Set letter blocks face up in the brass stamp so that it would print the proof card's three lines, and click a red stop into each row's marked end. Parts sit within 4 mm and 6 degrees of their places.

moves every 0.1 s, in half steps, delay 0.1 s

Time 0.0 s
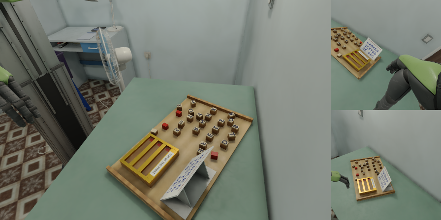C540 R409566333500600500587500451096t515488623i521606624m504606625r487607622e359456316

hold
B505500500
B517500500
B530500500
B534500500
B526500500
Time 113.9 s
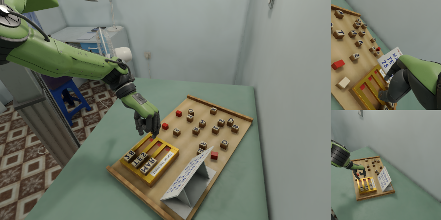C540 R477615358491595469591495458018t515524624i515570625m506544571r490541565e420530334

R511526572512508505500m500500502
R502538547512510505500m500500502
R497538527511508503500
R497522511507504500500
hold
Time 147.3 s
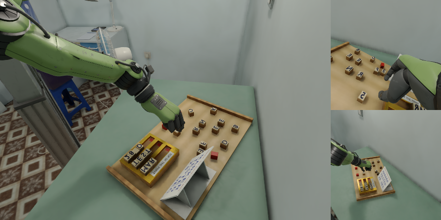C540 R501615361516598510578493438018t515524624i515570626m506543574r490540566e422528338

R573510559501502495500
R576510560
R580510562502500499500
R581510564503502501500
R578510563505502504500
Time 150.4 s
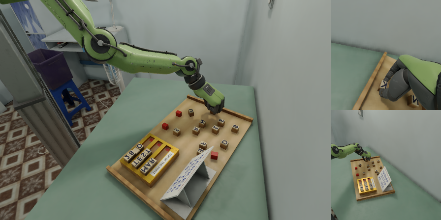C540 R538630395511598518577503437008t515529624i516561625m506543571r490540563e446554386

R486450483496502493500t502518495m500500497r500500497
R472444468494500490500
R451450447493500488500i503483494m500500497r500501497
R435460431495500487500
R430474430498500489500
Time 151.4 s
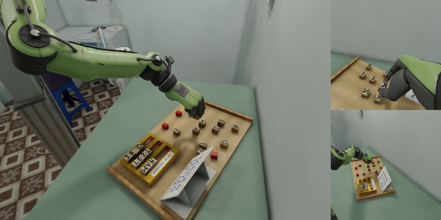C540 R514611367524596513577489437008t515530624i516561626m507544563r490542556e426531341

R450490446500498504500
R452492449500500507500
R455496450501500509500
R456500452502500511500
R450506446502500515500
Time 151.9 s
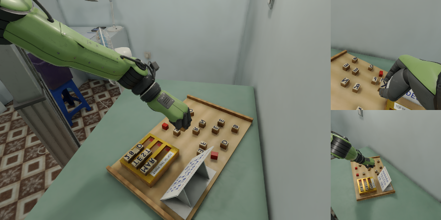C540 R502609352518597514578495438008t515530624i516561626m507545563r490543555e431510332

R442514443505500520500
R440524447508500518500
R442528455509500516500
R453524467509500511500
R467516480508500507500
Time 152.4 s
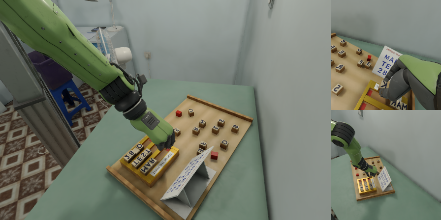C540 R487615339502598520578511438008t515530624i516561626m507545563r490543555e433502331

R481510490
hold
hold
hold
hold
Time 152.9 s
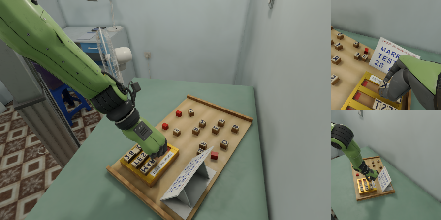C540 R483617337500597523578514438008t515530624i516561626m507545563r490543555e431502330

hold
R500500500
R500502500
R500504500e500504500
hold
hold
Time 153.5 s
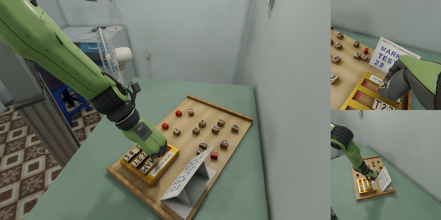C540 R483618337500597523578514438008t515530624i516561626m507545563r490543555e431503330

hold
R499508498503500498500
R497518499504500495500
R496522498503502494500
R497520499
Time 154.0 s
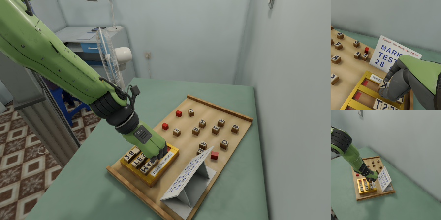C540 R483621337503597525578513438008t515530624i516561626m507545563r490543555e425509330

R498514501501500497500
R501510502501500497500
R503506498
R502502496
R502500496
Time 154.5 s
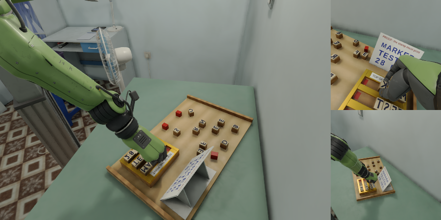C540 R483623336505597526578512438008t515530624i516561626m507545563r490543555e422513331

R504502495499500498500
R502504496
R498506497
R494506494
R494504494500500500500
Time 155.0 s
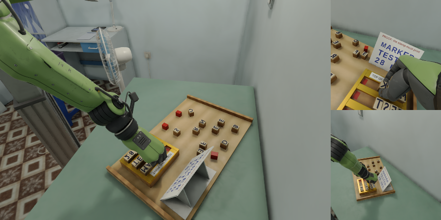C540 R483624336505597525578512438008t516529624i516561626m507545563r490543555e420514331

hold
R499500498500500500500
hold
hold
R500502500t500509498i501492498
Rt500501500i500500501
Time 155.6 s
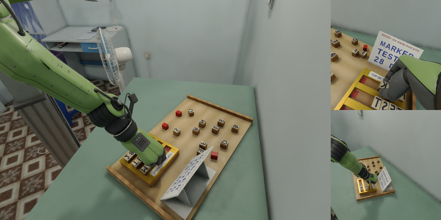C540 R482624335505597526578512438009t516529624i516561626m507545563r490543555e420515331

R500502500t500498500i500501500
Rt500497500i500502500
Rt500497500i500503499
Rt500497500i500504500
Ri499504500
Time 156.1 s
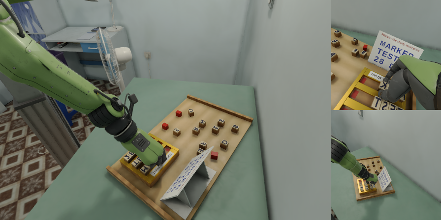C540 R482625335505597526578512438014t516525625i516564626m507545563r490543555e420515331

Rt500500499i499504500
Rt500501500
hold
Ri500502500
hold
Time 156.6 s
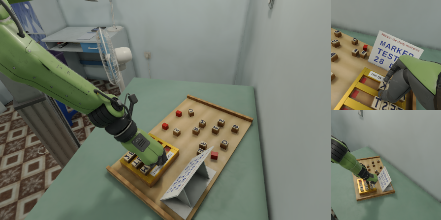C540 R482625335505597526578512438015t516525624i515567625m507545563r490543555e420515331

hold
R500492500
R503484501499500503500t500498500i500505500m500499503r500499503
R506478503497500502500t499498500i500503500m500500506r500498506
R514474508494500501500i500501500m500500506r500498508
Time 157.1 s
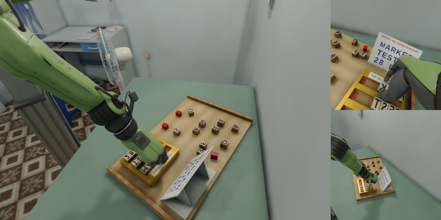C540 R483622335504597524578512438018t516524625i515571625m507544566r490542558e423511330

R534468519485498497500m500500506r500498506
R550466531476498491500m500500505r500499505
R559472538479498487500m500500502
R556484537481498488500m499500502
R550494534485500490500m499500502
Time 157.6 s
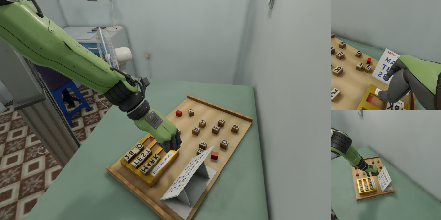C540 R496615342512599508579495439018t515524625i515570625m507544572r490540566e427513332

R547500533489500493500
R548504535492500493500
R550508534492502498500m500500501
R550508534493502500500
R552508535494502501500
